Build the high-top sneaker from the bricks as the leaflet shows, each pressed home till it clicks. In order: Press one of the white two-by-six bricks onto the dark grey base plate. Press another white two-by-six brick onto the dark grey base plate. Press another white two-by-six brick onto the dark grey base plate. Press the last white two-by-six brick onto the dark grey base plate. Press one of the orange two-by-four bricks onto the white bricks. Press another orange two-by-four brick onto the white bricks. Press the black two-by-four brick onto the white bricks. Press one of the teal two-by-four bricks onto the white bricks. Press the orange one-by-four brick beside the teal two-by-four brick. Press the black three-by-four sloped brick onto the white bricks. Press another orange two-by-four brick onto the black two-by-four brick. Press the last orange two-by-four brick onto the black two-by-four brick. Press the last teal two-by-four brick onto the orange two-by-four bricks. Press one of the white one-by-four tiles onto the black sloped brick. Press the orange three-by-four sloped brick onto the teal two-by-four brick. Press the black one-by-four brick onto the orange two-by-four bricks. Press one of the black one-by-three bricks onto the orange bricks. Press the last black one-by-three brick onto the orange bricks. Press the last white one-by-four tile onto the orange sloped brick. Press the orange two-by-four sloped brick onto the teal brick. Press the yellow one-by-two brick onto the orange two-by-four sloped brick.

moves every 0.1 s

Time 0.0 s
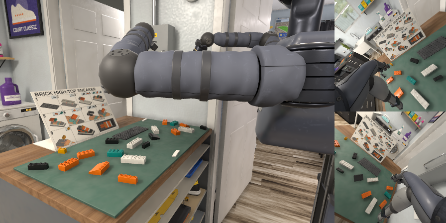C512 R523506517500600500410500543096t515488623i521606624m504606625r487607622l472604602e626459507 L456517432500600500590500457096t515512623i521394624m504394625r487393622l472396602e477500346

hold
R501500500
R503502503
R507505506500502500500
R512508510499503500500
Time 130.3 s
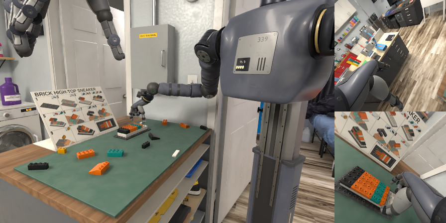C512 R453570525500600501414499550047t514504624i515589625m506544572r490541563l478540556e556523515 L467491319500600500583500555096t515512623i521394624m504394625r487393622l472396602e551474292

Rm500500502r500500502l501499503
hold
Rt500499500i501502500m500500504r500499501
Rt500494501i504508501m499505523r500499501
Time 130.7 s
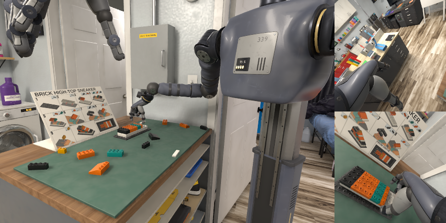C512 R454571525500600501414499550048t515504624i515590625m506543576r490541565l479539559e556523515 L467491319500600500583500555096t515512623i521394624m504394625r487393622l472396602e551474292

Rt500488499i506510500m499528544
Rt500486499i506510500m500552545r500500501
Rt500489498i505509498m501553528r500500501
Rt500494499m502539508
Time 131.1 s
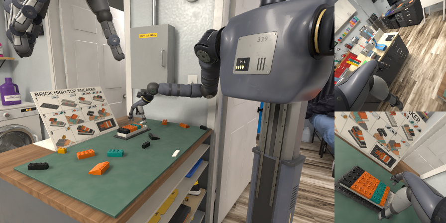C512 R453571525500600501414500550096t515488623i523604625m506594626r490540566l479539559e556523515 L467491319500600500583500555096t515512623i521394624m504394625r487393622l472396602e551474292

Rm501518500
hold
R501499499500501499500t500504501i500493501m500495500
R506498494500504500500t500512501i500484501m500488500
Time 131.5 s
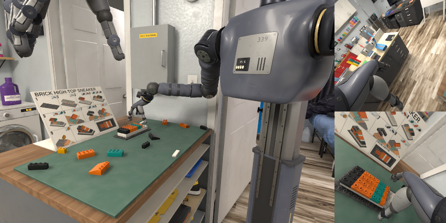C512 R454570525500600501414500552096t515490624i523601625m506602625r490540566l479539559e556523515 L467491319500600500583500555096t515512623i521394624m504394625r487393622l472396602e551474292

R512497487500509500500t500512501m500488500
R524498476500517499500t500511500i500495500m500495500
R533499466500524500500t500505500i500498500m500495500
R537502461500528500500t500504500i500497500m500497500
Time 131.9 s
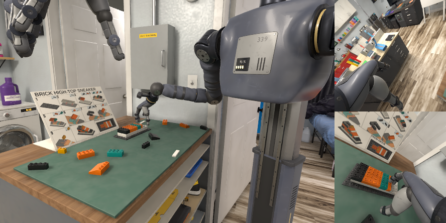C512 R465570513500600500432500574074t515502624i523591625m506592625r490540566l479539559e561530507 L467491319500600500583500555096t515512623i521394624m504394625r487393622l472396602e551474292

R537506461500528500500t500509501i500493500m500493500r500500498l500500499e512525467
R532510467500524500500t500501500i501500500m500499500r500499500l500500501
R525513474500519499500r500500501
R517512482499513499500i500503500r500500501e504509484
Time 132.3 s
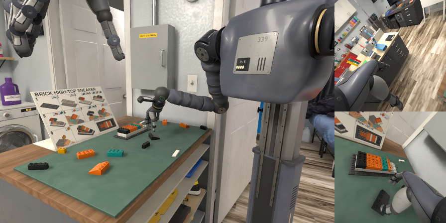C512 R478574500500600500460500592070t515505624i524589625m506590625r490540566l478539560e566540494 L467491318500600500583500555096t515512623i521394624m504394625r487393622l472396602e551474292

R511508489499508499500e502501497
R506506495e501497504
R502506499e500496506
R500504500500500500500e499497505
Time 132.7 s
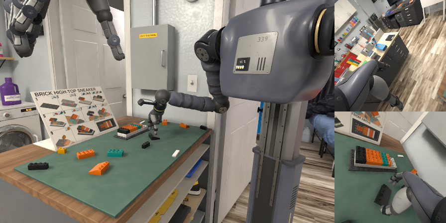C512 R480577498500600500465500594071t515504624i523590625m506590625r490540566l478539560e567539494 L467491319500600500583500555096t515512623i521394624m504394625r487393622l472396602e551474292

hold
hold
R500509500
R499518501
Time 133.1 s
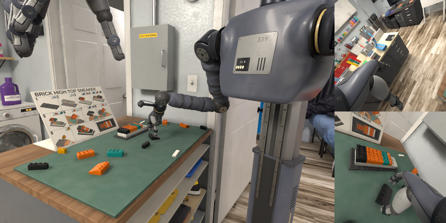C512 R480580498500600500465500594071t515504624i523590625m506590625r490540566l478539560e567539494 L467491319500600500583500555096t515512623i521394624m504394625r487393622l472396602e551474292

R499519501
R500513500t500505500i500496500m500496500
R501507499i500495500m500495500
R500503500t500505500i500495500m500495500
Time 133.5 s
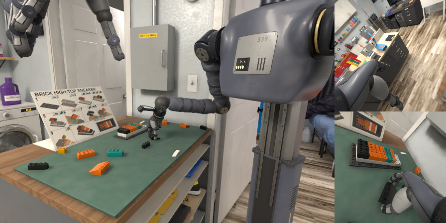C512 R479585498500600500465500594063t515508624i523586625m506586625r490540566l478539560e568540492 L467491319500600500583500555096t515512623i521394624m504394625r487393622l472396602e551474292

Rt500504500i500498500m500498500
Rt500513499i500494500m500494499r500500498l501500498
Rt501522498i499490500m500490499r500500497l501500497
Rt501522498i499489500
Rt501518498r500500497l501500497
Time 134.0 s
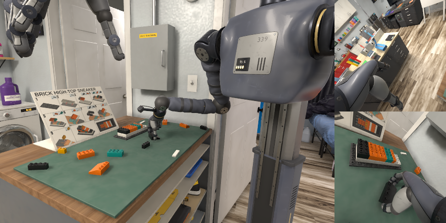C512 R479585498500600500465500594059t515511624i523584626m506584625r490540564l479539557e568540492 L467491319500600500583500555096t515512623i521394624m504394625r487393622l472396602e551474292

R500499500t501514499i500492499m500493499r500500497
R499494503501498500500t501510499i500494499m500495499l501500498
R496486507501496501500t500508500i500495500r500500497l500500498
R490478516500491501500t500506500i500496500m500497500l500500498e498486520
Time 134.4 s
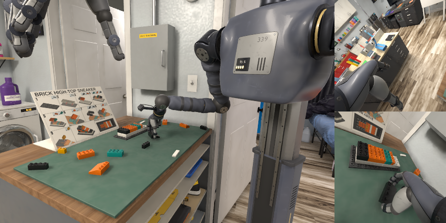C512 R479582500500600501462499592059t515510624i524584625m507584625r490540561l479539555e568539494 L467491319500600500583500555096t515512623i521394624m504394625r487393622l472396602e551474292

R484473525500486502500t500505500i500497500m500498500r500501498l500501498e498479529
R479473534500480502500l500501499e500472534
R475477541500476503500t501507500m500497500r499502500l500501500e501467534
R473485543499476503500t501508500i499496500r499501500e500473525
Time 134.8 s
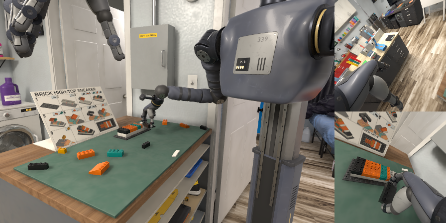C512 R470571514497600500438498578060t515509624i524584625m507585625r490541559l479540553e567527508 L467491319500600500583500555096t515512623i521394624m504394625r487393622l472396602e551474292

R475493541499477503500m499496499r499501499e497484515
R478498535500480504500l500500499e496495507
R483502528500484503500r500501499e494497505
R489504520500489502500t500510500i500495500r500501499e494498503
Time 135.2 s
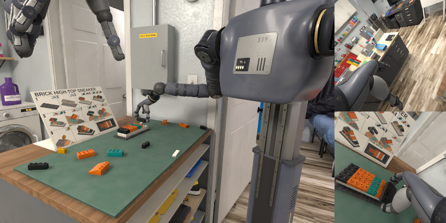C512 R460569529493600498417496556060t516509625i523584625m506584625r490542558l478541553e565522513 L467491319500600500583500555096t515512623i521394624m504394625r487393622l472396602e551474292

R494505513500493502500t500511499i500494500m500495500r500501499l500501499e496502500
R497506506r500501498e498507496
R499505501t500512499l500501499e498509493
R500503499t500510499e499507494
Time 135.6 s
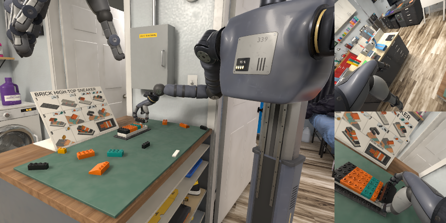C512 R458571532492600497414495550059t515510624i523584625m506584626r490543557l478542552e563524512 L467491319500600500583500555096t515512623i521394624m504394625r487393622l472396602e551474292

Rt500509500i500495500m500496499
Rt500507500i500496500
Rt500506500m500497499r500500501l501500501
R500501500r500499502l501499501
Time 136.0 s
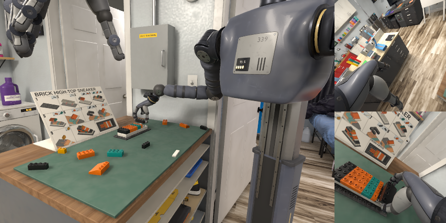C512 R458572532492600497414495551060t515509625i524584625m506584625r490543556l478542552e563525511 L467491319500600500583500555096t515512623i521394624m504394625r487393622l472396602e551474292

R500507498500500499500t501510500i500495500m500496500
R501512497501500498500t501511500i500494500m500495500r500500499
R500512498t501512499l500501499
R500509499
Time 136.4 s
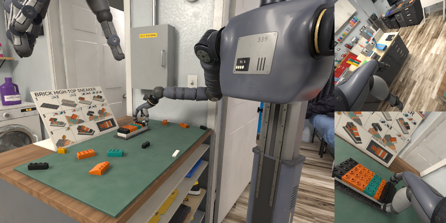C512 R458576532494600498414496551059t515510625i524584626m506584626r490542557l478541552e563526510 L467491319500600500583500555096t515512623i521394624m504394625r487393622l472396602e551474292

R499505499r500501499
R498502500t500511499m500495499
R497501500t500509499i499495499m500496499
R497501499500500499500t501508500i499496500
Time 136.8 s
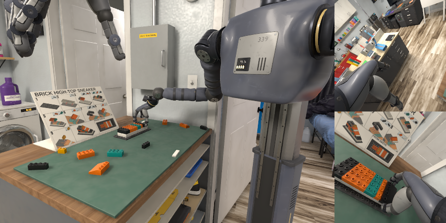C512 R458577531494600498414496551059t515510624i524584626m506584625r490543556l478542551e562527510 L467491318500600500583500555096t515512623i521394624m504394625r487393622l472396602e551474292

R497502499501500497500t501507500m500497500r500499501
R498502499502500495500t501506500i500497500m500498500r500499502l501499501
R499502499502500495500l501499502
R499502499502500496500t501505500i500498500
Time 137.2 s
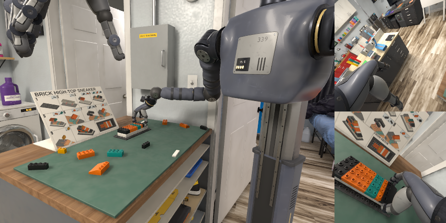C512 R457577531500600500414500551060t515509624i523584625m506584625r490542558l479541552e559527512 L467491319500600500583500555096t515512623i521394624m504394625r487393622l472396602e551474292

R500501500t500502500i500499500m500499500r500500499l500501500
R500500500t500499500i500501500m500501500l500500499
Rt500498500i500502500m500502500l500500499
R500499500t500497500i500503500m500503500l500500499
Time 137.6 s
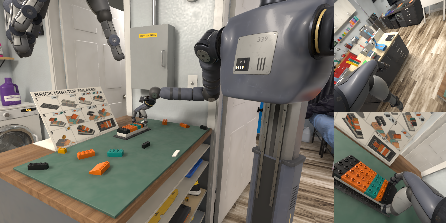C512 R457578531502600501414501551063t515507624i523586625m506586625r490542557l478541552e558526512 L467491319500600500583500555096t515512623i521394624m504394625r487393622l472396602e551474292

R500493500
R500487500t500498500i500501500r500500501l500500501
R501485500r500498503l501498503
R501486500499500501500t500505500i500496500m500496500r500498509l501498508
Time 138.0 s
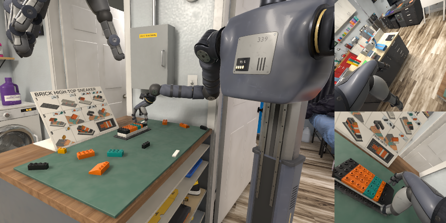C512 R457572531501600501414501551067t515505624i523587625m506588625r490541559l479540554e558525513 L467491319500600500583500555096t515512623i521394624m504394625r487393622l472396602e551474292

R501491500i500495500m500495500
R502497500499500501500t500505500m500495500
Rt500505500i500495500m500495500
R501500499t500504500i500495500m500495500
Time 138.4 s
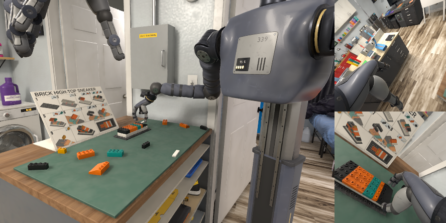C512 R458571531500600500414500551054t515512624i523581625m506581625r490540566l479539560e559525513 L467491319500600500583500555096t515512623i521394624m504394625r487393622l472396602e551474292

R501500499t500504500i500495500m500495500
R502500499t500504500i500495500m500495500
Rt500504500i500495500m500495500
Rt500504500i500495500m500495500
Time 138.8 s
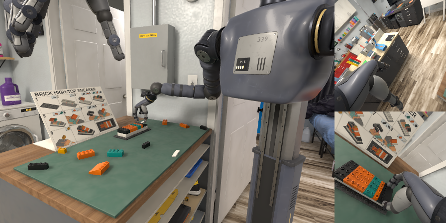C512 R458571531500600500414500551043t515517624i523575625m506575625r490540566l479539560e560525513 L467491319500600500583500555096t515512623i521394624m504394625r487393622l472396602e551474292

Rt500504500i500495500m500495500
Rt500504500i500495500m500495500
Rt500504500i500495500m500495500
Rt500504500i500495500m500495500
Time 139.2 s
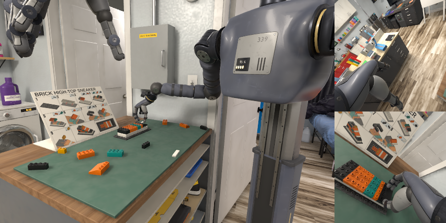C512 R458571531500600500414500551033t515521624i523569625m506569625r490540566l479539560e560525513 L467491319500600500583500555096t515512623i521394624m504394625r487393622l472396602e551474292

Rt500504500i500495500m500495500
Rt500504500i500495500m500495500
Rt500504500i500495500m500495500
Rt500505500i500495500m500495500
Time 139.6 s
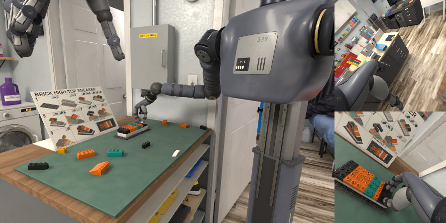C512 R458571531500600500414500551022t515525624i523563626m506563625r490540566l479539560e560525513 L467491319500600500583500555096t515512623i521394624m504394625r487393622l472396602e551474292

Rt500505500i500495500m500495500
Rt500505500i500495500m500495500
R500501500t500505500i500494500m500495500
R500505500t499505500i500494500m500495500
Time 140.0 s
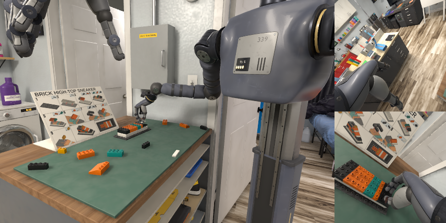C512 R458571531500600500414500551010t516531624i523556626m506557625r490540566l479539560e560525513 L467491319500600500583500555096t515512623i521394624m504394625r487393622l472396602e551474292

R500512500t499505500i500494500m500495500
R501519500t500505500i500495500m500495500
R503525499t500505500m500496500
R505528499t500505500i501500500
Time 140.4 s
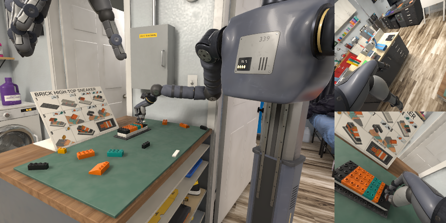C512 R457573531496600501414496550000t515537625i522548625m506551626r490540566l479539560e559526512 L468491318500600500583500555096t515512623i521394624m504394625r487393622l472396602e551474292

R505529499t500505500
Rt500506500
Rt501506498i501501500m500498499r500500499l500500499
R507524498r500500497l500500497
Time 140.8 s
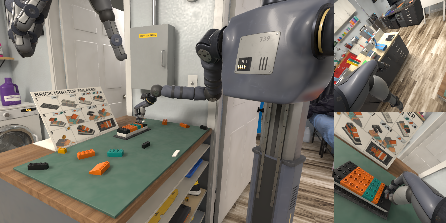C512 R456573531495600501414495550000t514539625i523547624m506550625r490540566l479539559e559527511 L468491318500600500583500555096t515512623i521394624m504394625r487393622l472396602e551474292

R508509498
R507497499r500500497
R506495509t501506498i499495499m500495498r500501498l500500498
R509503516i499496499m500497498l500500499
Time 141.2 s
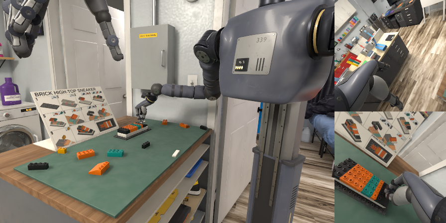C512 R459573534500600500414500551000t515541624i524549625m507549625r490541562l479539556e561525512 L467491319500600500583500555096t515512623i521394624m504394625r487393622l472396602e551474292

R509515511t501508498m500496498
R503520503t501509497i498497498
R501522499i499499499
R502526499t502510497i500501500m499498499e500504497
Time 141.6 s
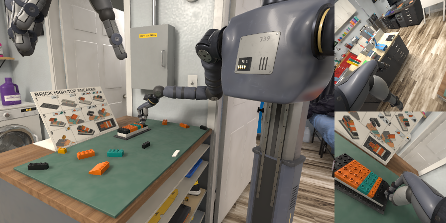C512 R460575536497600500414497550000t513539624i522544623m507549625r490541562l478539556e561526511 L468491318500600500583500555096t515512623i521394624m504394625r487393622l472396602e551474292

R503526499t503513496i500501500m499496498
R504526499t504514495i500501500
Rt504515495
R504522500i501503501
R504511500t504511496i501504501m500499498r500500501l501500501
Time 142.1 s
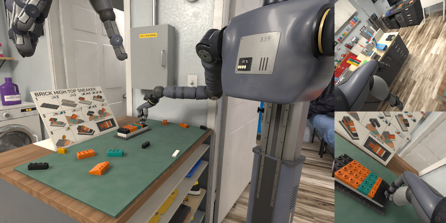C512 R460575536497600500414497550000t512539624i522543623m506548624r490541562l478539556e561525512 L468491318500600500583500555096t515512623i521394624m504394625r487393622l472396602e551474292

R504500499t503504499i502509503m500503500r500500502l500500502
R502493499t502491500i502517502m500515501r500499503l501499502
R501487499t502481500i502526502m501523501r500499503l500500502
R501484499t501473501i502530500m500524501l500500502
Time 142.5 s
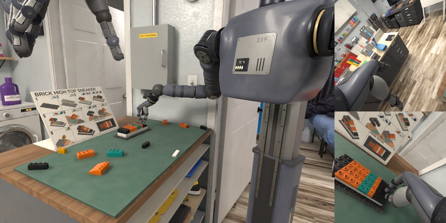C512 R461573535500600499414500551012t515533624i524558626m506561625r491540565l479539558e562523513 L467491319500600500583500555096t515512623i521394624m504394625r487393622l472396602e551474292

R501486499t500471500i500531499m500528500
R500493500i499521499m499520500
hold
hold
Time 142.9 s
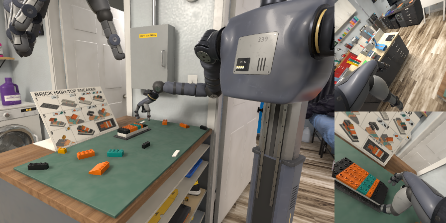C512 R461569535500600500414500551068t515505624i524589625m506589625r491540566l478539559e562522514 L467491318500600500583500555096t515512623i521394624m504394625r487393622l472396602e551474292

R500500500t500498500i500501500
R501499501500501500500
R506499506500505500500
R512499513500511500500
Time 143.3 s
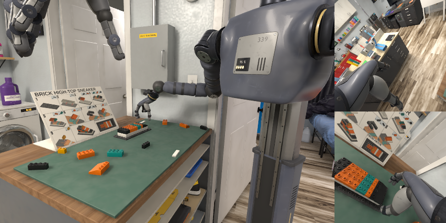C512 R462569536500600500415500553071t515503624i524590625m506590625r491540566l478539559e563522514 L467491318500600500583500555096t515512623i521394624m504394625r487393622l472396602e551474292

R521499524500520500500
R529500533500528500500
R536502540501533500500
R539505543501536500500e505510489
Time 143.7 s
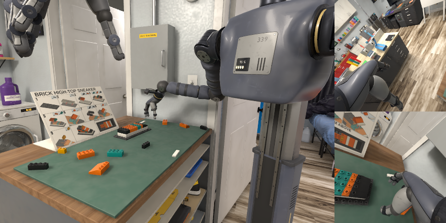C512 R474569550500600500442500581071t515503624i524590625m506590625r491540566l478539559e566527509 L467491319500600500583500555096t515512623i521394624m504394625r487393622l472396602e551474292

R538509542500536500500
R535511540500533499500
R529512534500528499500
R523511526501523499500
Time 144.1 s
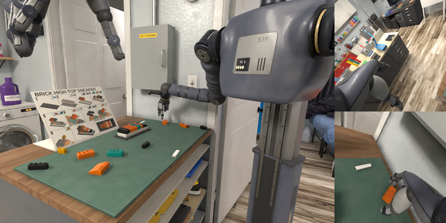C512 R489573566500600499487501599071t515503624i524590625m506590625r491540566l478539559e565531505 L467491319500600500583500555096t515512623i521394624m504394625r487393622l472396602e551474292

R516508518501516499500
R510505511501510500500
R505504506
R502505502500501500500
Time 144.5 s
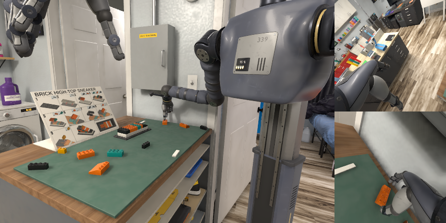C512 R494576572500600500504500600071t515503624i524590625m506590625r491540566l478539559e563532505 L467491319500600500583500555096t515512623i521394624m504394625r487393622l472396602e551474292

hold
hold
hold
R500508500
